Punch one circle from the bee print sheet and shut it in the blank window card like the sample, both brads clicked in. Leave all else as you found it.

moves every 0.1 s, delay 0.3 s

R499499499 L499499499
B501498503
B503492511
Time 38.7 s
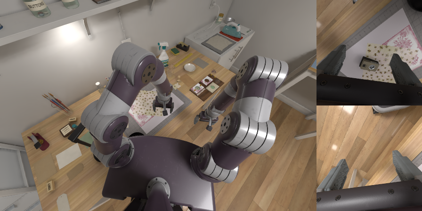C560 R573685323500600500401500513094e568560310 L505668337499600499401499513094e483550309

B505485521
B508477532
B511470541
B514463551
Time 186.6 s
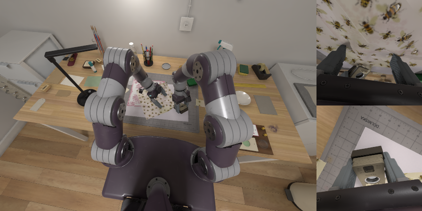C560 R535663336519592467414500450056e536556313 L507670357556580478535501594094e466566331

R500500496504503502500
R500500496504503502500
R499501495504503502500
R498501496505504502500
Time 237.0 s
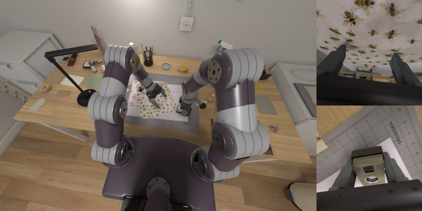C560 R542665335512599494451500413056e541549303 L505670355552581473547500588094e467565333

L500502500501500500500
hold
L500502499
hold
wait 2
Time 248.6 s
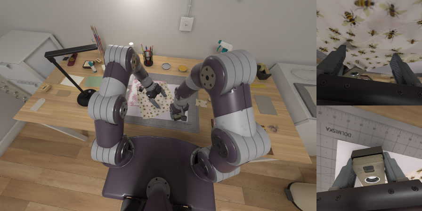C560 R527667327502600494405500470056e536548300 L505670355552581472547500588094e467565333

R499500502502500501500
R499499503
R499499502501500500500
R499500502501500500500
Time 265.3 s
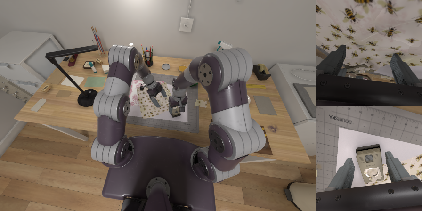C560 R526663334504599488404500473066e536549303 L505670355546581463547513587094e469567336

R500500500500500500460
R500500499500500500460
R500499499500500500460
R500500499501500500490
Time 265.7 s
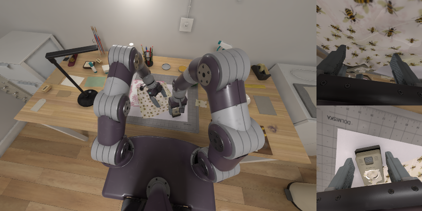C560 R526664334503599488404500473066e535550303 L505670355546581463547513587094e469567336

R500500500501500500490
R500499500500500500490
hold
hold
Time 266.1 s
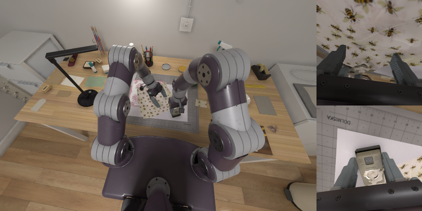C560 R525665334504599488404500473052e535550303 L505670355546581463547513587094e469567336

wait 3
R501499496
R502498493
R502498492
R502499491
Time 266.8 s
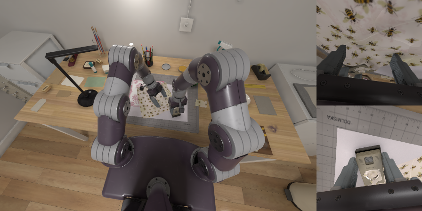C560 R525664334504599488404500473052e535550303 L505670355546581463547513587094e469567336

R502499491
R503499492
R502499495
hold
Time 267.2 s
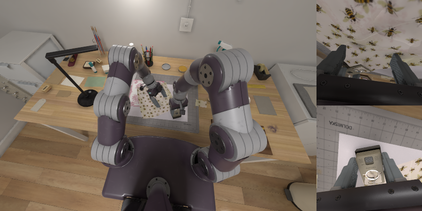C560 R526664331504599489404500473052e536549302 L505670355546581463547513587094e469567336

hold
R502497492
R504495484
R505494479
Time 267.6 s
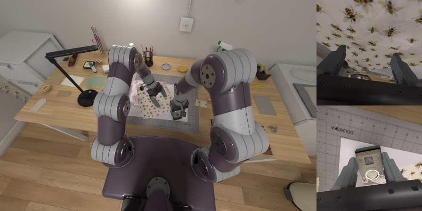C560 R527664329503599488404500473052e536548301 L505670355546581463547513587094e469567336

R506492478
R508481479
R513472482500502500500
R530476488500511498500
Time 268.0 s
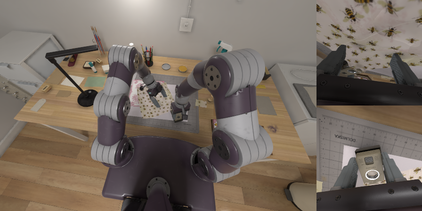C560 R528663323503599489404500473052e537545296 L505670355546581463547513587094e469567336

R548486495500520496500 L500500499501500500500
R557493498500525495500 L500496500507501500500
R558496497501526494500 L499490501513501501500
R557496492501526494500 L498482501513501503500
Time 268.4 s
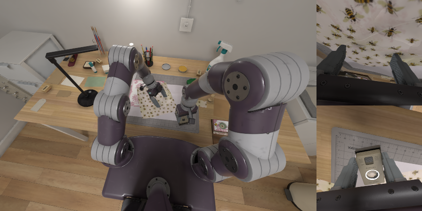C560 R536654316503599489402501480052e543539285 L505670355546581463547513587094e469567336

R556496488500527494500 L497477501511500506500
R556497485499528493500 L495476508507497507500
R555498482498528493500 L493479515504493507500
R553499478498529494500 L490484525502488506500
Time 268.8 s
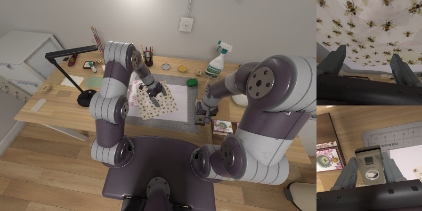C560 R560652314504599488402506519052e552538282 L504666355545586475548500588094e469560330

R550499473497529494500 L488489532501485505500
R548499468496530494500 L486491535501484504500
R545500465496529494500 L487492532502485503500
R542500460496529495500 L492495520501490502500
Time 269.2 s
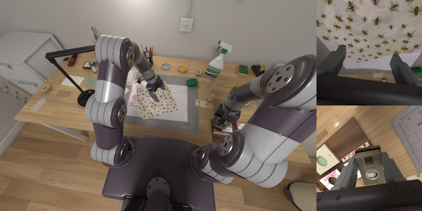C560 R584651307504599484419513558052e561538281 L501657363538592487539498592094e468553324

R538501457495529496500 L497498506
R535502454495529496500
R530502456495526496500
R518500472496516498500
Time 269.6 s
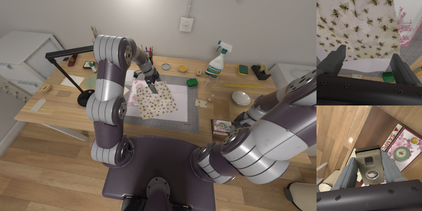C560 R602652294503598479448520583052e571540278 L497654375535593495520498598094e466555326

R506499490 L499500499
hold
hold
hold
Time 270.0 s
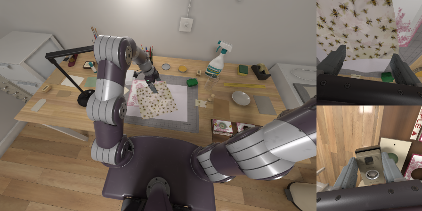C560 R616653276496596473487526596052e580543274 L497654376535594495519498598094e465555327

hold
R497502503495499497500
R495506507489498494500
R494507509487498493500
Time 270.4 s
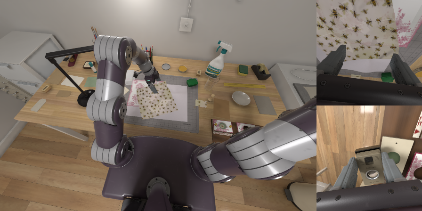C560 R617653276496596472488527595052e581543274 L497654376535594495519498598094e466555327

R494506509488498494500
R495506507490498495500
R496507504492498495500
R497508500495499497500
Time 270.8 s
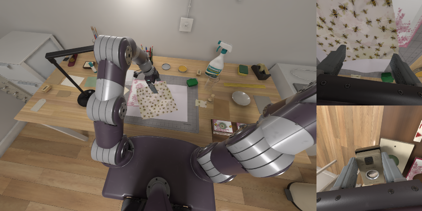C560 R615656279505590457488543589052e581546280 L497654376535594495519498598094e466555327

R499507496
R500505496
R499504496
R499503497
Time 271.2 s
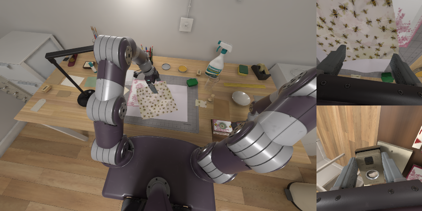C560 R614659280510585448489553584052e582550287 L497654376535594495519498598094e466555326

R499503497
hold
R499502498
hold
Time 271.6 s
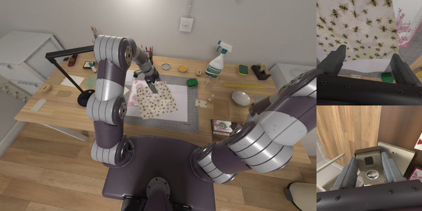C560 R614661279511585448489553584052e583551288 L497654376535594495519498598094e466555327

hold
hold
hold
hold
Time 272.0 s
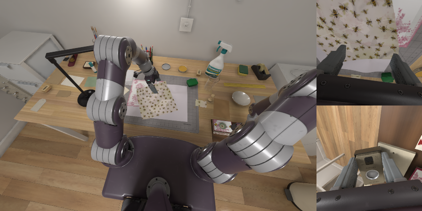C560 R614661279510585448489553584052e583551288 L497654376535594495519498598094e466555327

R500494500502500501500
R500488501505500502500
R502486497510501504500
R504487491513502506500
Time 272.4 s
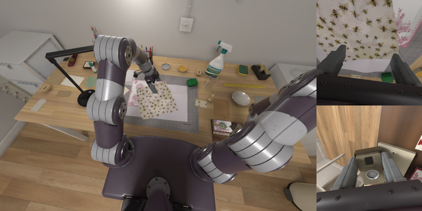C560 R614661279510585448489553584052e583551288 L497654376535594495519498598094e466555327

R504487489515503506500
R504487491514503505500
R503491495508501503500
hold
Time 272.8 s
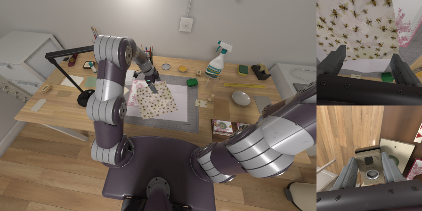C560 R615656277503593463487537592052e581546280 L497654376535594495519498598094e466555327

hold
hold
hold
hold
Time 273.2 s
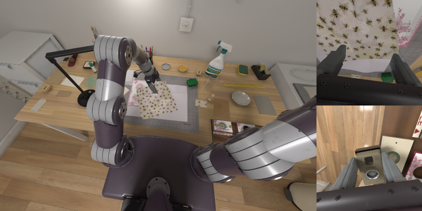C560 R617653276498596473488527595052e580542273 L497654376535594495519498598094e466555327

R498498499
R498498499
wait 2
R481496518501490500500
R462494537503480501500
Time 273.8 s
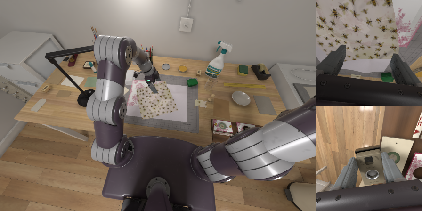C560 R616653276498596472488527595052e579542273 L497654376535594495519498598094e466555327

R453494543504477502500
R453496542504477503500
R452497541504476504500
R451498541504475504500
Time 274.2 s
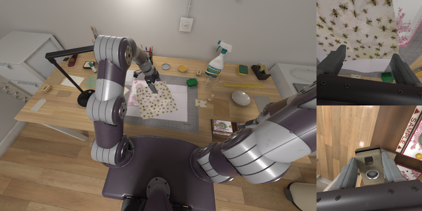C560 R608652284503596473473526593052e572540276 L496654376535594495519498598094e465555327

R450498540504475504500
R449499539503475505500
R448500537503475506500
R447502536503475506500
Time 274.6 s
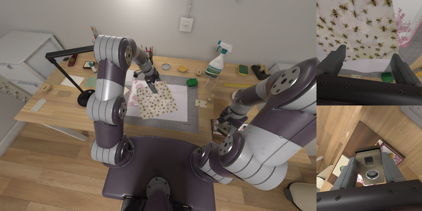C560 R585651304509598480437521575052e561538279 L497654376535594495519498598094e466555327

R446503534502475505500
R445504532502475505500
R445504531501474506500
R444505530501474506500
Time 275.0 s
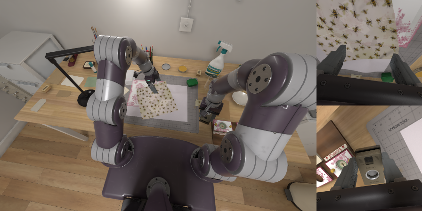C560 R562651320509599486412515546052e553539285 L497654376535594495519498598094e466555327

R443507529500474506500
R443508526500474506500
R441509524500474506500
R444511522499476505500
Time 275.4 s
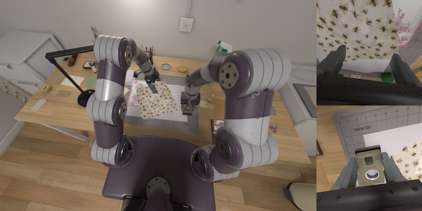C560 R541653332508599490401509513052e543543294 L497654376535594495519498598094e466555326

R460516515499482504500
R476520509500489503500
R490515504
R497509500501499501500
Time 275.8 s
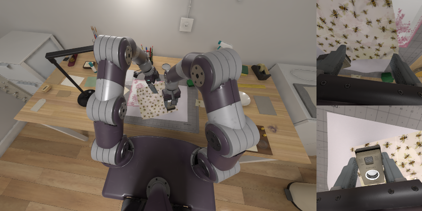C560 R517658342505599490403503475052e532550304 L497654376535594496519498598094e466555326

hold
hold
hold
R500499499
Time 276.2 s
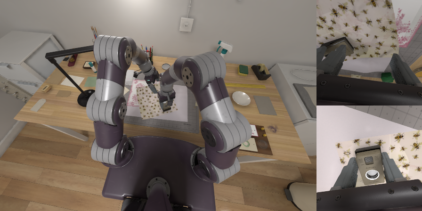C560 R510665344504599490406500466052e527555308 L497654376535594495519498598094e466555326

hold
hold
hold
hold
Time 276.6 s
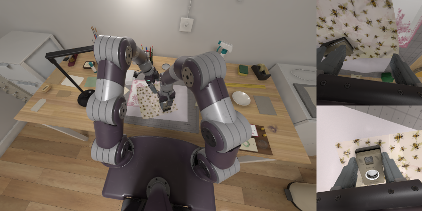C560 R510665344504599490406500466052e527555308 L497654376535594495519498598094e466555326

R500499499
hold
hold
hold
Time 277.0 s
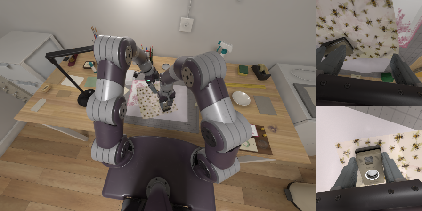C560 R510665344504599490406500466052e527555308 L497654376535594495519498598094e466555326

R501499499500500500516
hold
hold
hold
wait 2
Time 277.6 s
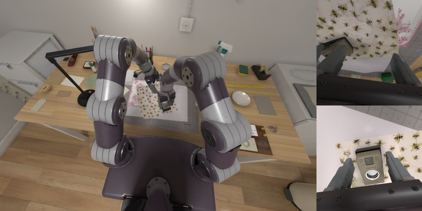C560 R510664344504599490406500466068e527555308 L497654376535594495519498598094e466555326

R502494499500501500490
R507479496501503500500
R519472491501508500500
R538481483501516500500
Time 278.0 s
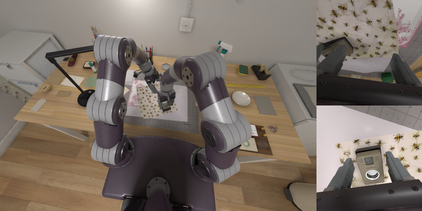C560 R510664344504599490406500466068e527555308 L497654376535594495519498598094e466555326

R552491476501522500500
R556496474501524500500
R557497473501524500500
R557498473501525499500
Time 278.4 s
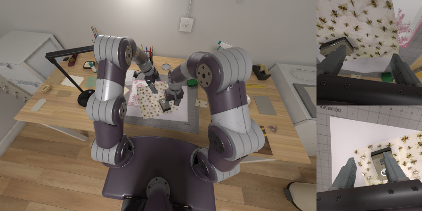C560 R519656341502600491402500479058e534548301 L497654376535594495519498598094e466555326

R557499473500525499500
R557499473500524499500
R557499473501524498500
R557500473500524497500
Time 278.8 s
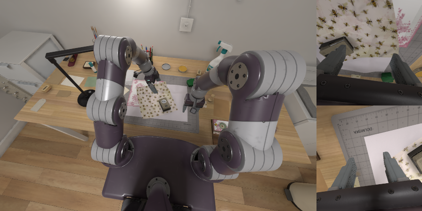C560 R547655328497600493402499520058e547542292 L497654376535594495519498598094e466555327

R558501473500525497500
R558501474500525498500
R557502474500524498500
R557502473500524497500
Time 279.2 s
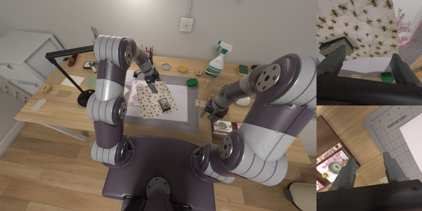C560 R572655317496600496416499554058e558540284 L497654376535594495519498598094e466555327

R558503473500525497500
R558503473499525497500
R558503473499524497500
R558504473499524497500
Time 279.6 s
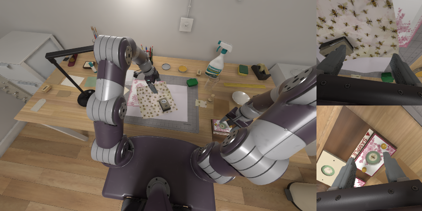C560 R597656306495600499442498581058e569541280 L497654376535594495519498598094e466555327

R558505473499525497500
R558506473499525497500
R555507473499524497500
R552508475500522497500
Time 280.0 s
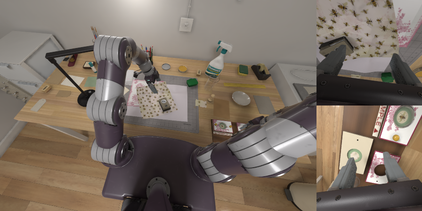C560 R622658295497600500476499597058e583545276 L497654376535594495519498598094e466555327

R541507480500517497500
R521504489499509498500
hold
hold
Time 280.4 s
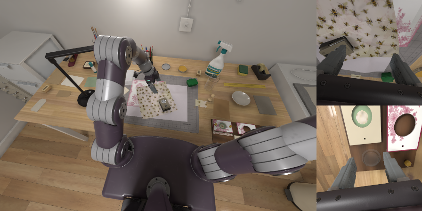C560 R643661286498600501507499600058e598553272 L497654376535594495519498598094e465555327

hold
R497506505500500499496
R494512509
R495515507500500500496
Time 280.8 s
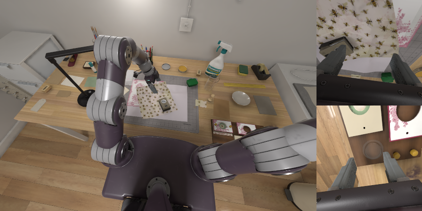C560 R649662283500600500515500599058e601556271 L497654376535594495519498598094e466555327

R497514503
R499509500
R499504499
hold
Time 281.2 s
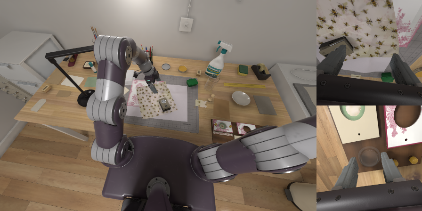C560 R647668286500600500515500599050e602558273 L497654376535594495519498598094e466555327

R499499499
R499499499500500500496
hold
R499499499500500500496
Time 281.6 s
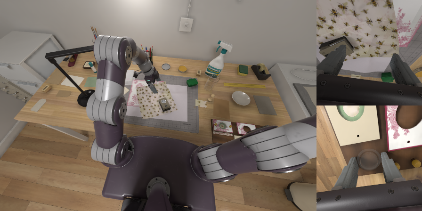C560 R647670286500600500515500599050e603560274 L497654376535594495519498598094e465555327

hold
R499498500500500499496
hold
R499499499500499500496
